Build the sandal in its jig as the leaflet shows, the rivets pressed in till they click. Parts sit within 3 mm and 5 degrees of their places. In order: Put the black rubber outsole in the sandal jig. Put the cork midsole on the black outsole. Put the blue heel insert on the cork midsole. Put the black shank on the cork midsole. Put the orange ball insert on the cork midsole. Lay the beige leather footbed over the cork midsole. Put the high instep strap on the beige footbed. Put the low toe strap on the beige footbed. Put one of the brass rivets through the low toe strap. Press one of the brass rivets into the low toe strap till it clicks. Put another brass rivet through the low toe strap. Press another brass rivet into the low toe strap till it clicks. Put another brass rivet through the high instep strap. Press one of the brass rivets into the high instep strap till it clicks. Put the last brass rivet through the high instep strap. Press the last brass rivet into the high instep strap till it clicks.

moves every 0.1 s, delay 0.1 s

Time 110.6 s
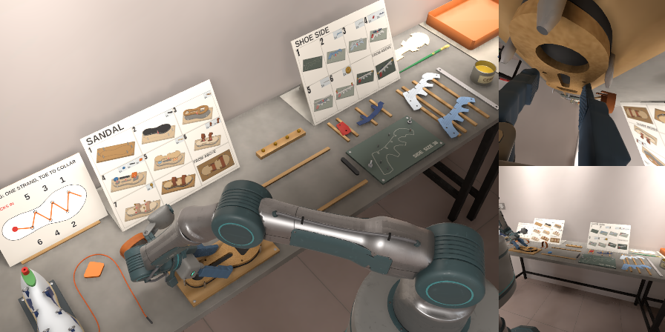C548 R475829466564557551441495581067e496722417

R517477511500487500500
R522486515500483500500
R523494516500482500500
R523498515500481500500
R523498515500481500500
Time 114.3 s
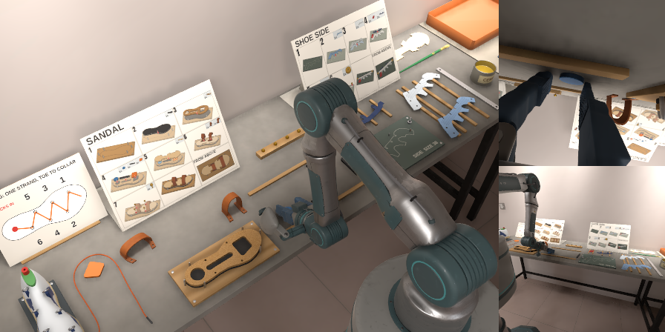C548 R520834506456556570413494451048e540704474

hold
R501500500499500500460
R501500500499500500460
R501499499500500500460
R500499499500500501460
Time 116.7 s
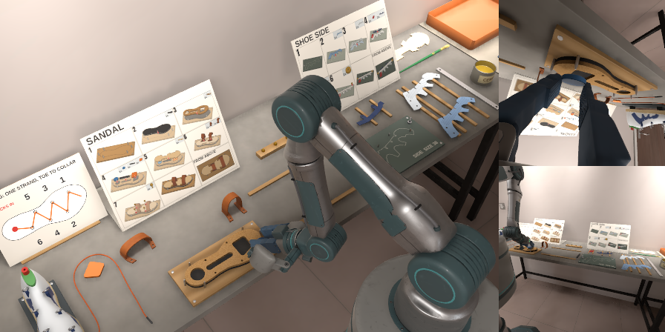C548 R498820463432563537448495415034e527688455

R457495470498481497500
R454495474498481497500
R451495477498480497500
R450496480499480497500
R453501483499482497500
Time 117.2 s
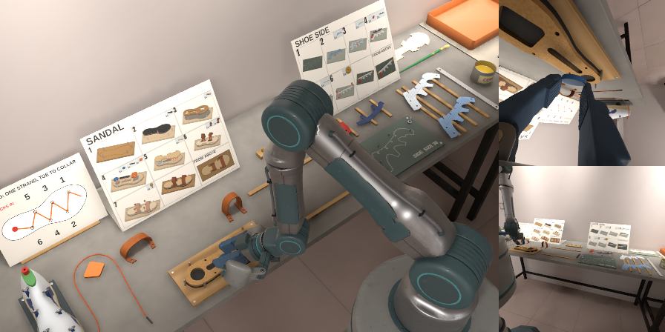C548 R473818449427568510481494402034e522680442

R460507486499485498500
R475513491500490499500
R490516496
R498510499500499500500
hold
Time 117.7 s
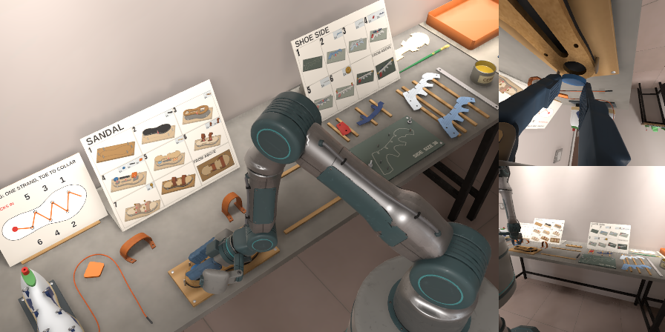C548 R459825443429570496499494400034e517684439

hold
hold
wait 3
R503503501500500499500
R505506501500499498500
R504506501500499498500
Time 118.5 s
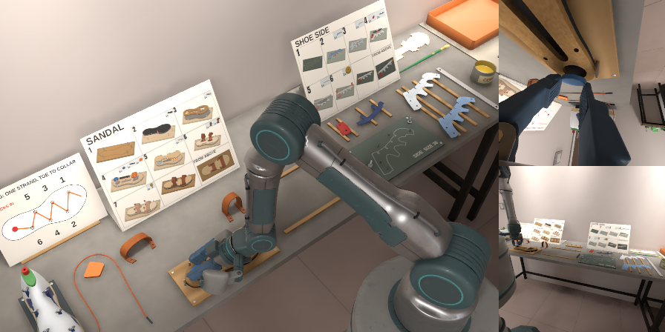C548 R459826444430571496499494400034e516686439

R502505500
R498502499
R496499499
hold
hold
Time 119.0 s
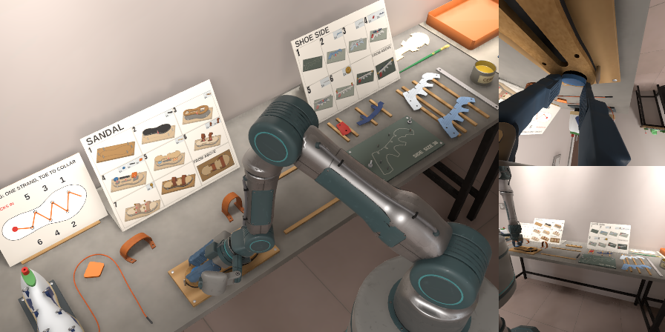C548 R458828444431572495500494400034e515687440

hold
R501499500500500500510
R501499499500500500509
hold
hold
R501498499
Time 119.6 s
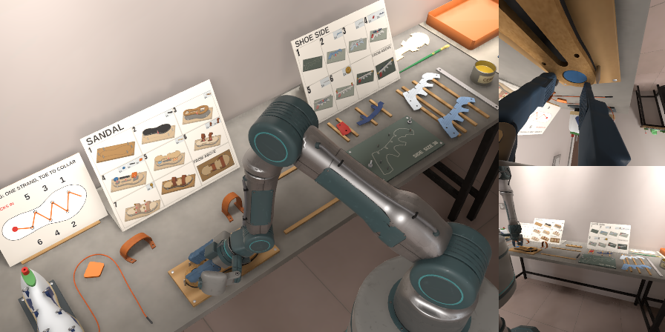C548 R458828444431572495500494400043e515687440

R501496499
R502492499
R503488499
R504487499
R504487499
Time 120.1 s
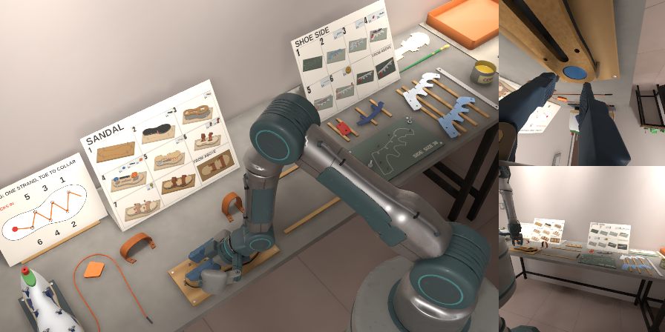C548 R459825444431572495500494400043e516685439

R503491499
R502495499
hold
hold
hold
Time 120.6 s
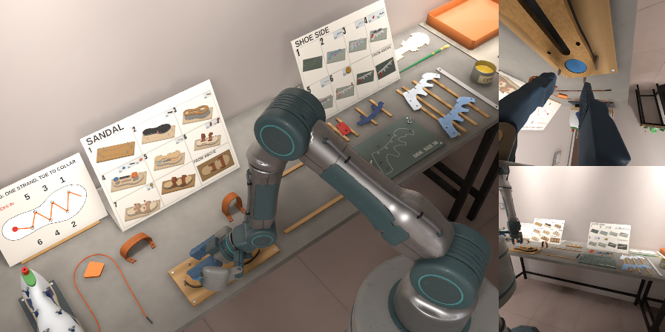C548 R459822444431572495500494400043e518682438

R506495503501503499477
R513492506503505497500
R521494510504509494500
R527498513505512492500
R529500515505514490500
